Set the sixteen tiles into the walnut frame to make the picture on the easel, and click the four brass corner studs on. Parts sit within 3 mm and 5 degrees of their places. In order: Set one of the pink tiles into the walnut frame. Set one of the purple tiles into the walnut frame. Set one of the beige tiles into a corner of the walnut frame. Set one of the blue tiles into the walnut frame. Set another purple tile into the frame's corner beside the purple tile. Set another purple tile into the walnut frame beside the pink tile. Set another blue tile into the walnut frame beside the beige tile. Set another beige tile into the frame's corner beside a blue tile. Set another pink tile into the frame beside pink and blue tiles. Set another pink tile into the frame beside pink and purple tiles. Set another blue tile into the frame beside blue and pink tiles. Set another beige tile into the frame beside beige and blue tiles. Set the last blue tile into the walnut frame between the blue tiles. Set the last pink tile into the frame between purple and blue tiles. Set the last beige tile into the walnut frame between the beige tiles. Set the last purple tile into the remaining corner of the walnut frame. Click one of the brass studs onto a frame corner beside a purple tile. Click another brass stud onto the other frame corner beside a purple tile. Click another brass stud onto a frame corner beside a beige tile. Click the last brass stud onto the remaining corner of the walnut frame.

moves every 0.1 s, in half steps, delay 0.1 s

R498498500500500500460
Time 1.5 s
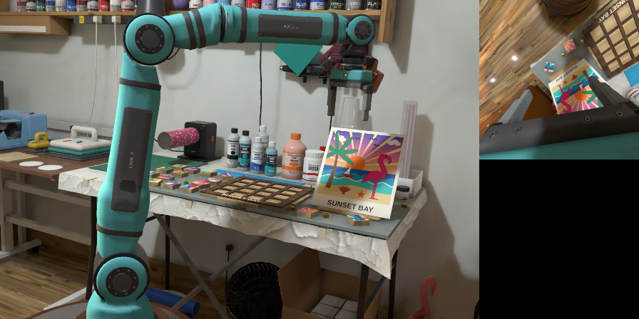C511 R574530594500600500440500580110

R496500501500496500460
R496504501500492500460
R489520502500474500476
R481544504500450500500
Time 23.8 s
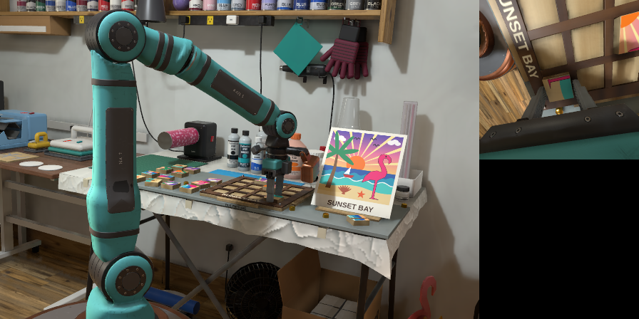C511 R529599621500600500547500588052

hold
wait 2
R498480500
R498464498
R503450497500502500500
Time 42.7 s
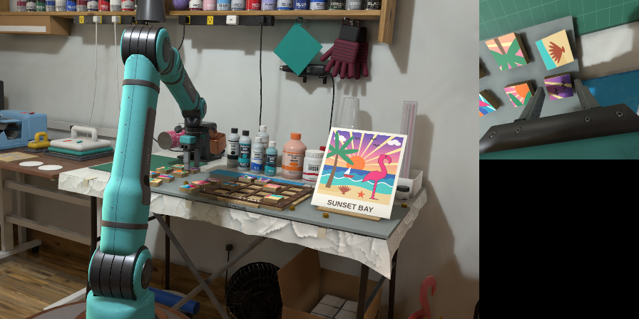C511 R456600720500600500547500588058

R500502498
hold
hold
R500496498
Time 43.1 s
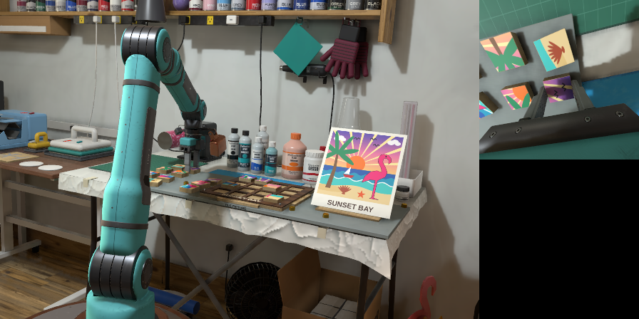C511 R456601720500600500547500588047

R500482498
R500464498
R503446495
R510440490
R532448477
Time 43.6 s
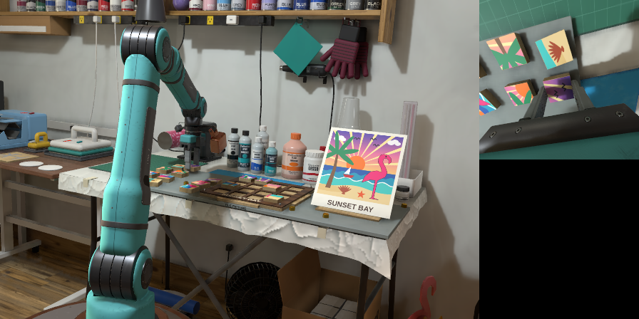C511 R456597720500600500547500588047

R556460463
R588474446
R613484429
R629492419
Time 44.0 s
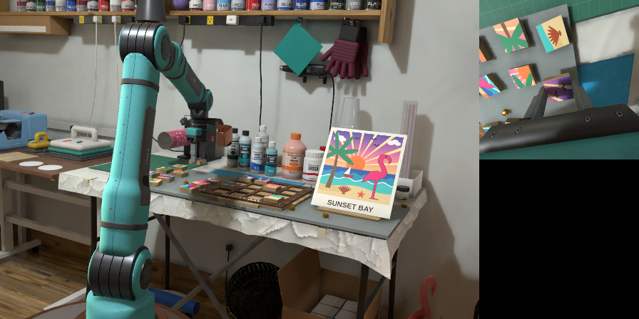C511 R464590716500600500547500588047

R637496414
R639496411
R641498411
R642498409
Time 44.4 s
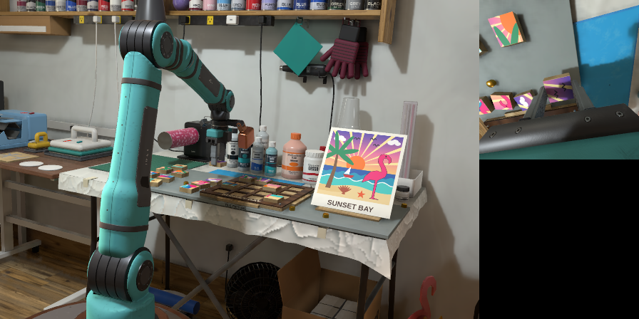C511 R484590703499600501547500588047

R642498409498500498500
R642498409
R642498409
R641500411
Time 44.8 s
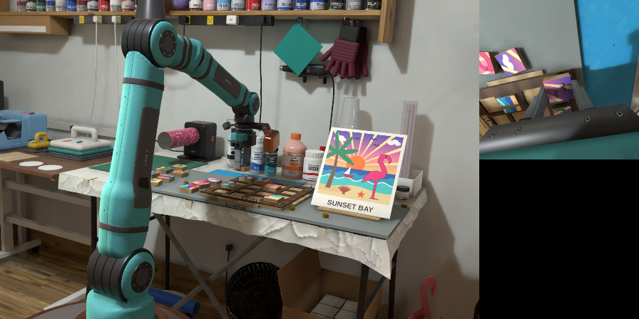C511 R507590689499600501547500588047

R637502414
R620510425
R599516436
R570520454
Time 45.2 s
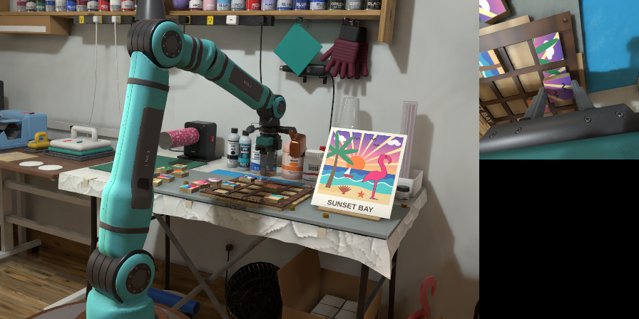C511 R528591676499600500547500588047

R544520471
R522518486
R508512494
hold
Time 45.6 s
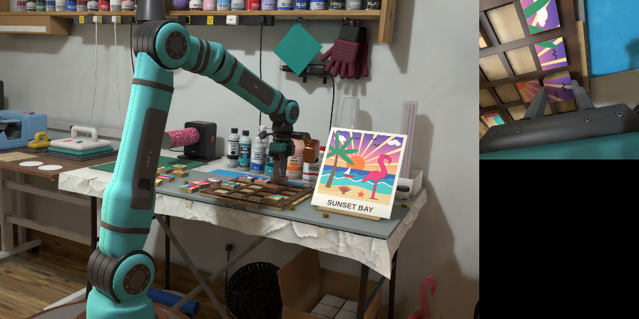C511 R537594670500600500547500588047

R498502498
hold
hold
hold
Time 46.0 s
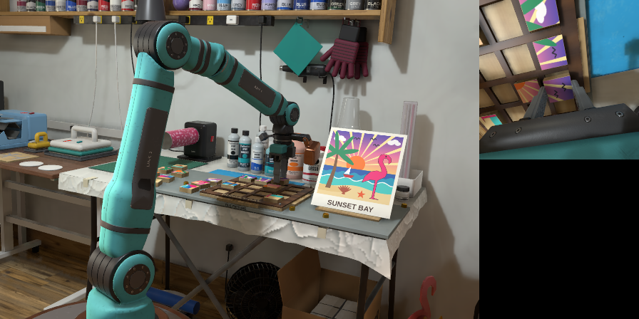C511 R537595669500600500547500588047

hold
R498504500
R498510500
R498516500
R498518500
R500514500
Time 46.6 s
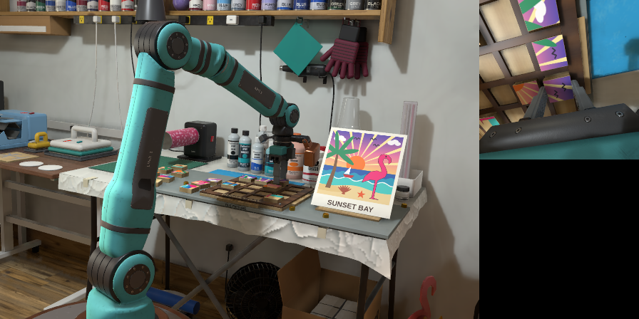C511 R537597670500600500547500588047

R500510498500500500510
R500504498500500500505
hold
hold
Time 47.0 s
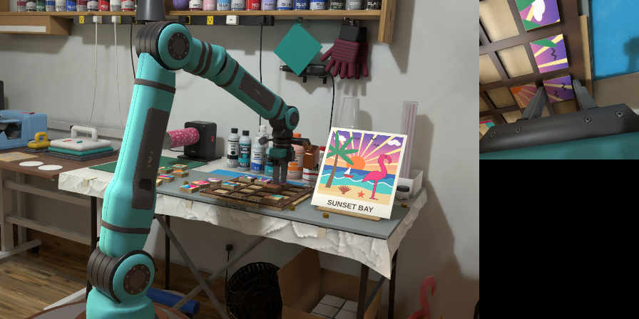C511 R537599670500600500547500588052

hold
hold
R498480500
R498462500
R493450496500496500500
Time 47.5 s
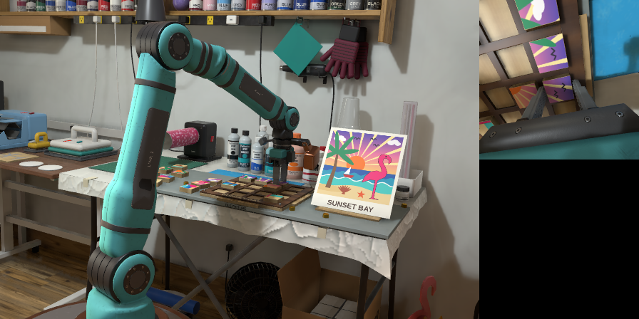C511 R537599670500600500547500588052

R483448494500488500506
R458460486500470500500
R427474479500450500500
R388486468500430500500
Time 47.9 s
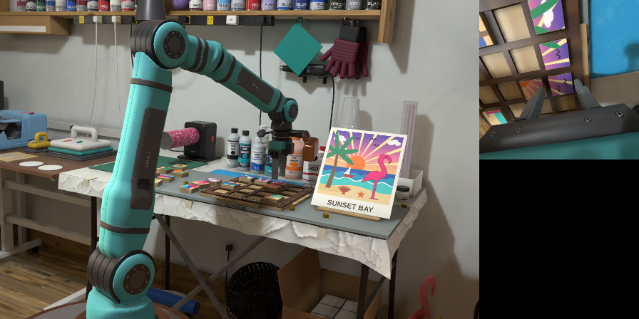C511 R535591669500600500541500591058

R356492459502416500500
R335496452502406500500
R325498448502404500500
R321498447500402500500
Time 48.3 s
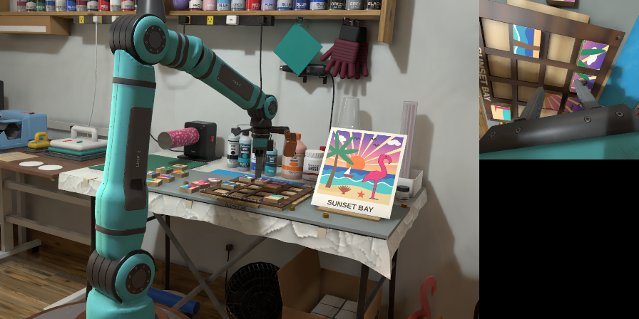C511 R515590664500600500500500600058

R319500448500402500500
R319502448500402502500
R325504450500404502500
R346512455500410502500
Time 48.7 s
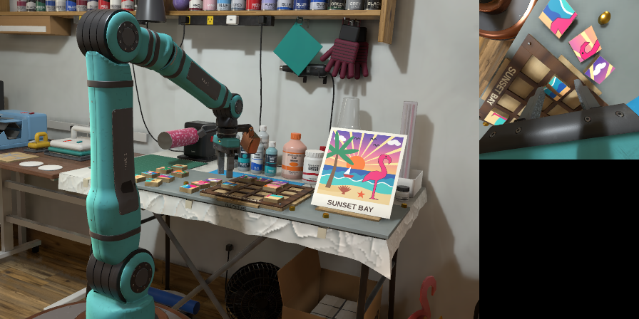C511 R486590656501600500449500586058

R373518463500420502500
R412522474500442502500
R444522483502462502500
R471518491
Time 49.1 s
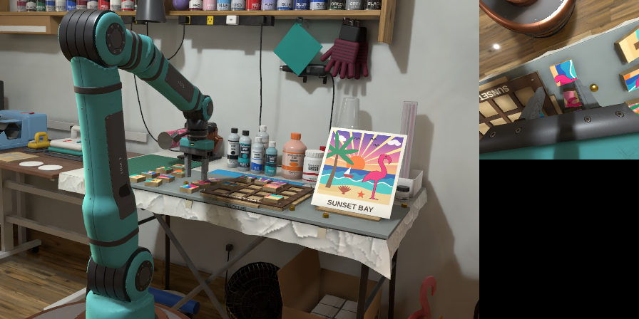C511 R465593650501600500416501554058

R487514495
hold
hold
hold
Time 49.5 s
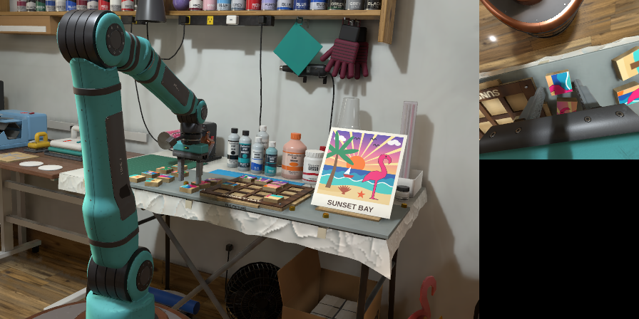C511 R461595649500600500412500547058

hold
R500510500
R500522502500498500500
R500530502
R500528500
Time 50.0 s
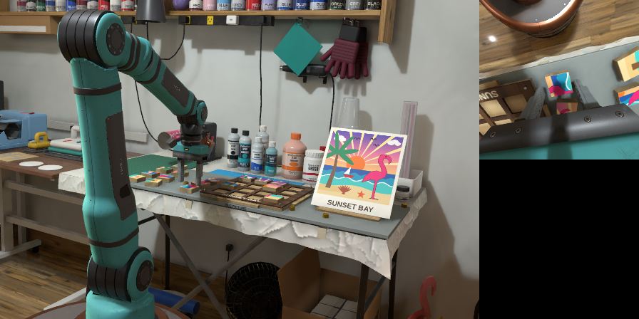C511 R461597649500600501412500547058

R498520498
R498510498500500500480
R498504500
hold
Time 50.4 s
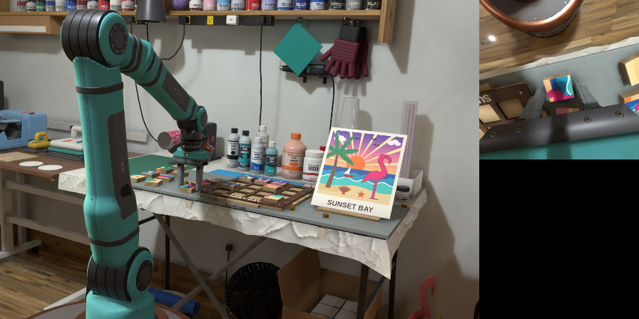C511 R461601650500600500412500547054

hold
R500498500
R500482500
R500464498
R505448497500496500500
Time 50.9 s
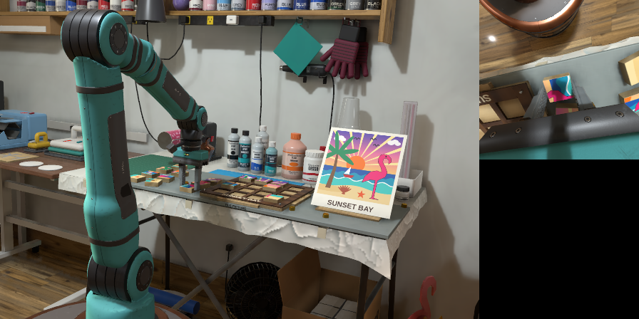C511 R461600650500600500412500547047

R513442495500488500500
R541450491500470500500
R571460485500450500500
R610474478500430500500
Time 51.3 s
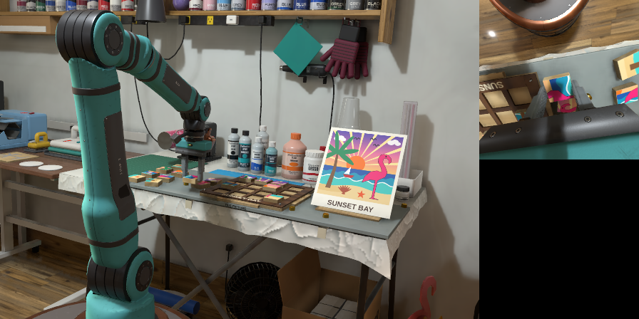C511 R465592649499600500408499538047

R642486473500416498500
R663494468500408498500
R674498464498404498500
R679498463498402498500
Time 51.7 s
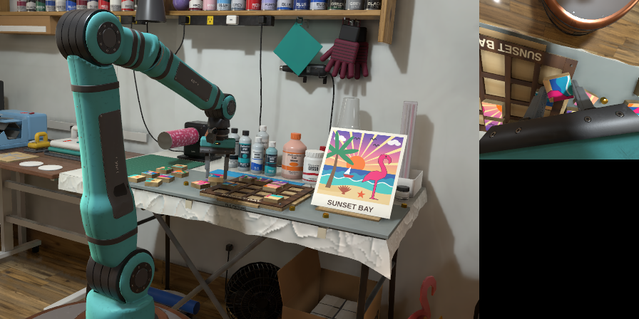C511 R486590645499600501400499494047

R681500463498400498500
R681500463500400498500
R674504464500402498500
R655512468498410498500
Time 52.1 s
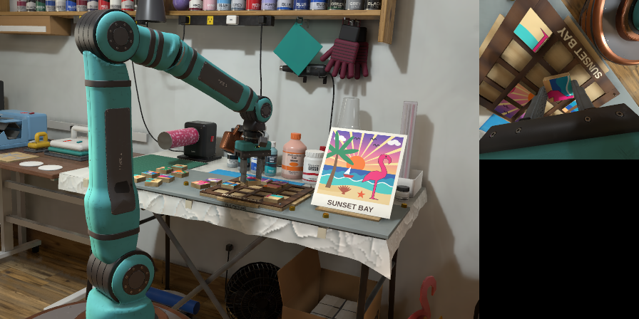C511 R515590639499600501418499443047

R629518474499420496500
R588522481498440498500
R554522488500462498500
R526516494500480498500
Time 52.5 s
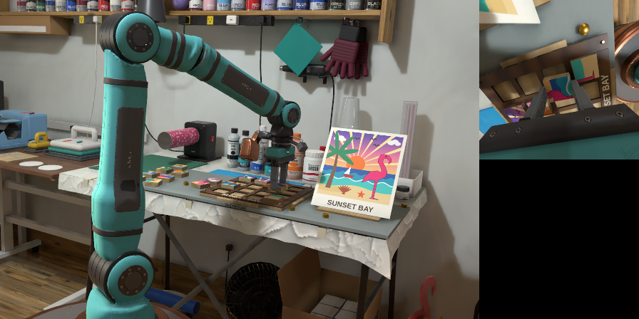C511 R534593635499600500448500415047

R511512498
hold
hold
hold
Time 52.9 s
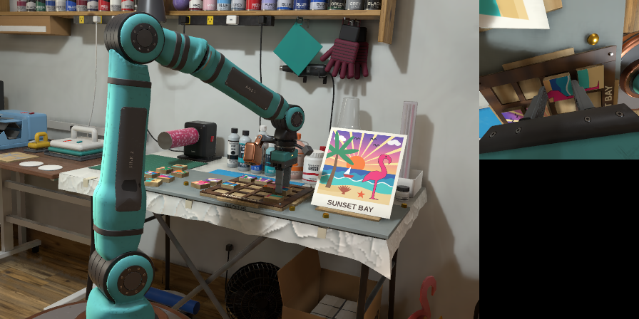C511 R537595635500600500453500412047

hold
R498504498
R498510498
R498516498
R498518500
R498516500
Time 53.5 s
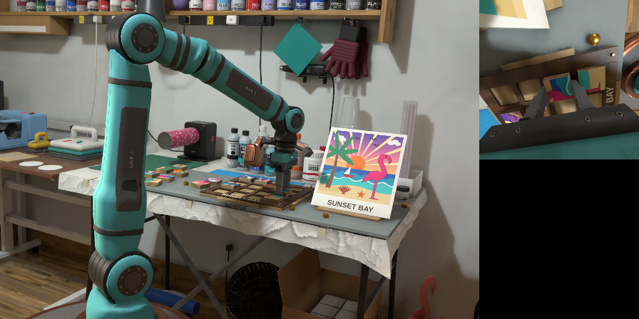C511 R537596635500600500453500412047

R498510500500500500510
R500508500500500500505
hold
hold
